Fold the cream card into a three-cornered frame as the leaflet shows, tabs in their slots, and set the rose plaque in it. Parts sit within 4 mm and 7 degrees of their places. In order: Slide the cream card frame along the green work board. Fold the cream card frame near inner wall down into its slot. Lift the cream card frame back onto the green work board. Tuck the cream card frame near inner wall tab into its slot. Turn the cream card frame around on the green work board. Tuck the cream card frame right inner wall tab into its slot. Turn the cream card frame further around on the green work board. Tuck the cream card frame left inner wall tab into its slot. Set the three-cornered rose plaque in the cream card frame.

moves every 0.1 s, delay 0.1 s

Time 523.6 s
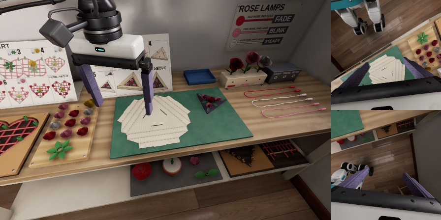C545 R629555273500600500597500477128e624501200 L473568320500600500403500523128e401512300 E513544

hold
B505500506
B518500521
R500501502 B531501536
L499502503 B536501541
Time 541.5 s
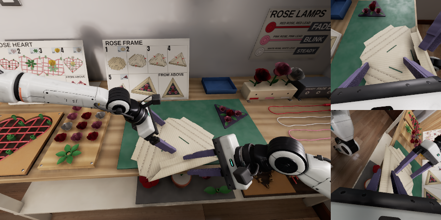C544 R518620307434570527475445580037e618579238 L503625338552584516529500404128e402538306 E513544

hold
R500502502
hold
R500501501500501499497
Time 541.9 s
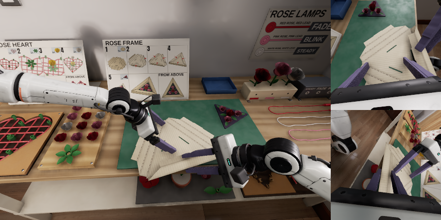C544 R518621308434570528475444579037e617580238 L503625338552584516529500404128e402538306 E513544

hold
hold
hold
R500500501499500500497
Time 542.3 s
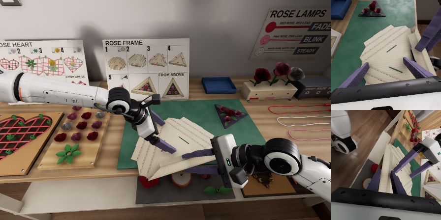C544 R518621308435570529475445580034e617580238 L503625338552584516529500404128e402538306 E513544

hold
R500500501500500500497
hold
R500501500500500500497
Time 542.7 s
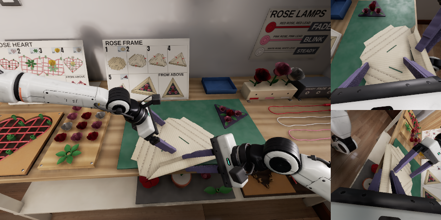C544 R517621308435570528475445580030e617580238 L503625338552584516529500404128e402538306 E513544

hold
R499501502497500500497
R499501505492500498500
R498501508489500497497
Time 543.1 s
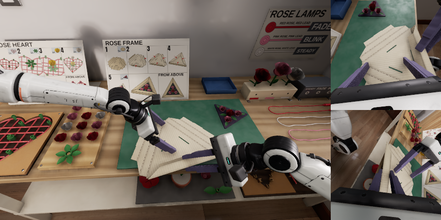C544 R517621308435572524474450583028e616579241 L503625338552584516529500404128e402538306 E513544

R497502509489500496500
R497501509489500496497
R497500508490501497500 L499508495497500501500
R497499507490501497500
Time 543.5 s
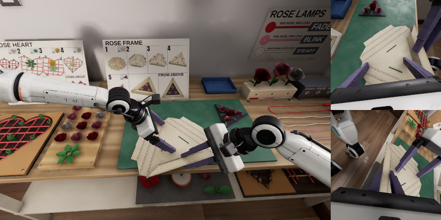C544 R517622310440580508471470591029e610578252 L503625338551584516530500405128e402538306 E513544

R498499507490501497500
R498499507490501497500
R498500506490501497500
R497500506489501497506
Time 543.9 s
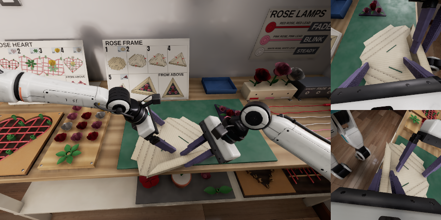C544 R517622311445583493469487594030e605575260 L503625338551584516530500405128e402538306 E513544

R497501506488501497500
R498502505489501497506
R498504504491501497500
R499505502495501498506
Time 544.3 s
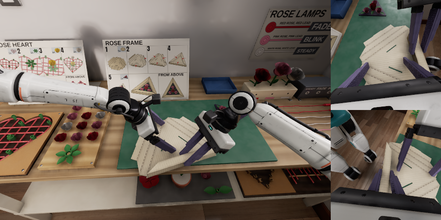C544 R516623312449584480469504595029e598573267 L503625338551584516530500405128e402538306 E513544

R499507501
R500507499503501501500
R501504498507501502500
R501504497506501502500
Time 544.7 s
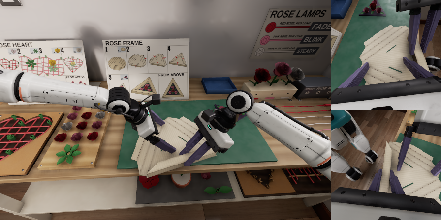C544 R517623311448584483470500595028e599574265 L503625338551584516530500405128e402538306 E513544

R501504497
hold
hold
R500500501500500500500
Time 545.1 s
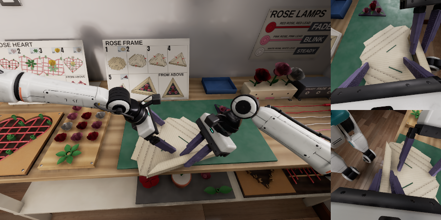C544 R517623311447584486470497595028e601575264 L503625338551584516530500405128e402538306 E513544

hold
hold
hold
R500500500500500500516
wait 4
R500501501
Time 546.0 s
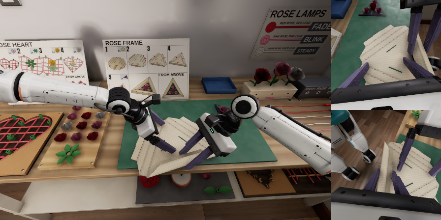C544 R517623311447584486470497595044e601575264 L503625338551584516530500405128e402538306 E513544

R501500501 L499507495497500501460
R507491502 L499498494496500503460
R516480502 L500486494496500506460
R517475498502500500500 L503478493497501507500
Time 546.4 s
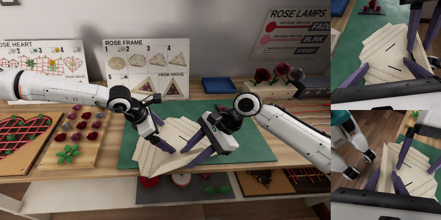C545 R521617311447584486470497595044e603573263 L503620336546588513530498405105e404536306 E513544

R513477493505500501497 L506478489497501510460
R508486484509500503500 L510486480496500513460
R503495473513500505500 L513493472496500516471
R499500467516500506497 L515496467495500517500e550481513
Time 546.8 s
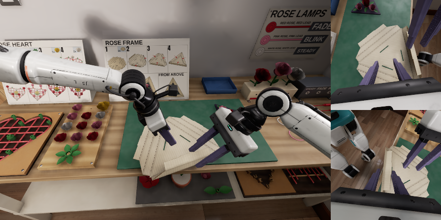C545 R524612302443582500471480594040e613572253 L507615326527596507530499405046e415528311 E513544

R497504465517500507497 L516497466495500518500e555481510
R498509466517499509497 L516499465495501518500
R501513469517497510497 L516499465495501517500
R503517472517496512497 L511499477497500512500
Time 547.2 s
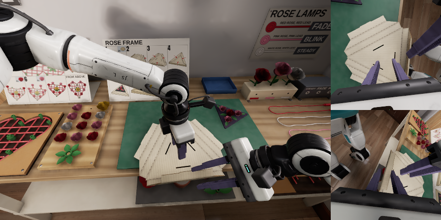C545 R523615289434573518474455585035e624574228 L513614312504600501529499404046e440522314 E513544

R505520475517496513497 L504500492
R504514485511497509500
R502505496504499503500
L500500500
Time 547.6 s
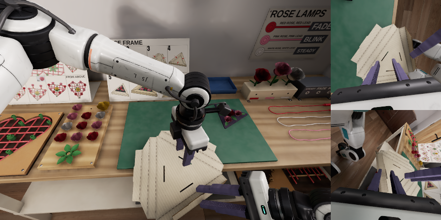C545 R525621282425560527477438575032e628570212 L514614310500600500530500405046e444521314 E513544

hold
hold
hold
hold
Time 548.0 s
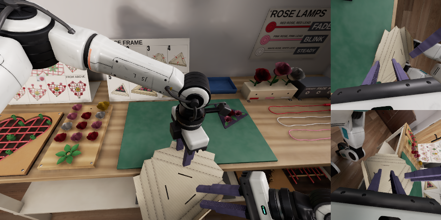C545 R525621282425560526477438575032e628570212 L514614310500600500530500404046e444521314 E513544

hold
R502498499
R512488495
R523477492
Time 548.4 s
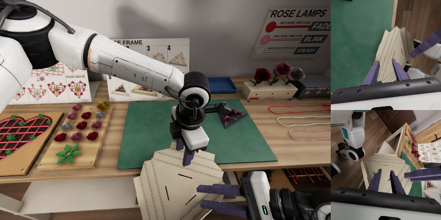C545 R527619281425560526477438575032e630566210 L514614310500600500530500404046e444521314 E513544

R528472490
R528472490
R528472490 L500501501
R529472490 L500502502
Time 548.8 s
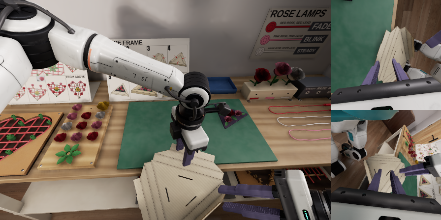C544 R540606277425561527477438575032e634547200 L514614310500600500530500405046e444521314 E513544

R528472490 L500504503
R526474491 L500505503
R516484495 L500506504
L500507504
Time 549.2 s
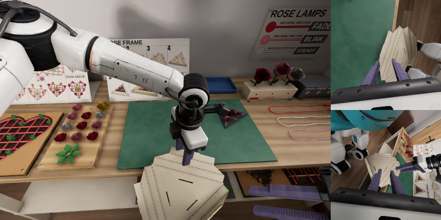C544 R551596274425561527477438575032e632530192 L514616312500600500530500404046e444523314 E513544

R500500500 L500508504
L500508504
L500508503
L500509503
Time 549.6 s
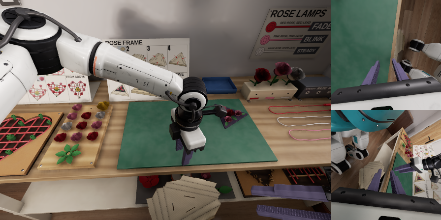C544 R550596273425560526477438575032e632530192 L514620313500600500530500404046e445525314 E513544

L500510502
L500509501
L500508501
L500508501
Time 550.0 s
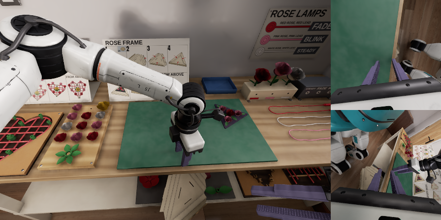C544 R550596273425560526477438575032e632530192 L514624314500600500530500404046e445527315 E513544

L500506501
L500505501
L500505500
L500506500
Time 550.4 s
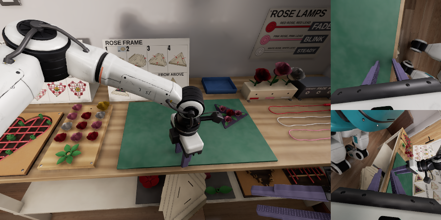C544 R550596273425560526477438575032e632530192 L514626314500600500530500404046e446529315 E513544

hold
hold
hold
L499493500
L499482500
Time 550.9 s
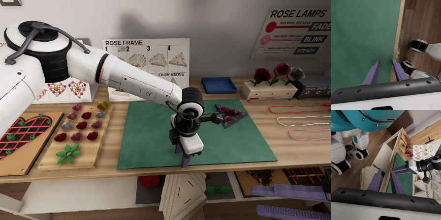C544 R550596273425560526477438575032e632530192 L514626314500600500530500405046e445528315 E513544

L500474501
L501476500
L500486500
hold
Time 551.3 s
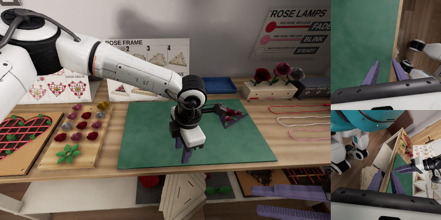C544 R550596273425560526477438575032e632530192 L514617314500600500530500404046e444524314 E513544

L500499500
hold
hold
B494500500
B483500500
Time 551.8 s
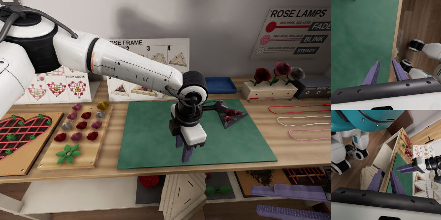C545 R550596273425560526477439575032e632530192 L514616314500600500530500405046e443523314 E513544

B471500500
B460500500
B452500500
B445500500
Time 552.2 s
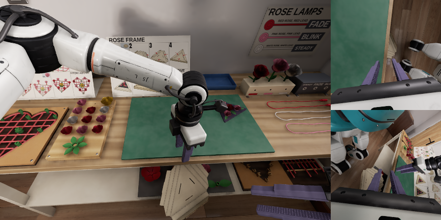C545 R550596273425560526477439575032e632530192 L514616314500600500530500405046e444524314 E513544

B440500500
B437500500
B436500500
B438500500
